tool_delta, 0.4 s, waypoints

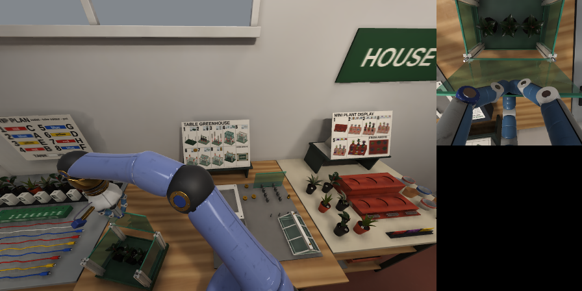R -361 514 291, 3 100 4, -77 0 64, 0, tips 0 -7 146, 6 3 146, -9 5 146. Base. Camera 805, 0 58 81, 100 0 0

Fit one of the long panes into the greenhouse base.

R501499514t500510494i487493491m515491491 B500500500
